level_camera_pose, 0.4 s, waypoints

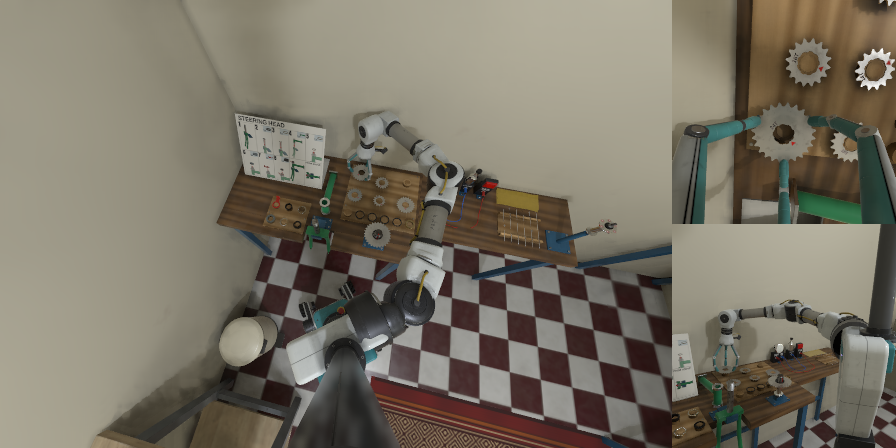R 128 969 657, 0 100 0, -59 0 -81, 81, tips 0 -46 199, 40 24 199, -41 24 199. Base. Camera 1784, 0 93 36, 100 0 0
R532742414500600500441500419081t500500500i500500500m500500500 B500500500

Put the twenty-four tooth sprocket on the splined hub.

R535722404500600500453500411066t500508499i489494499m510495499
